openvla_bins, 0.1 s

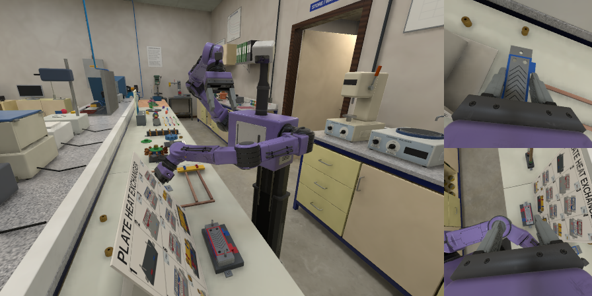R 4 -143 684, 18 95 -26, -95 9 -31, 67. L -320 186 897, -59 80 -8, -50 -29 81, 51. Base. Camera 1505, 2 -94 -33

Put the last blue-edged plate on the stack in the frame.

128 128 128 128 128 128 182 137 129 127 127 142 133 112 128 128 128
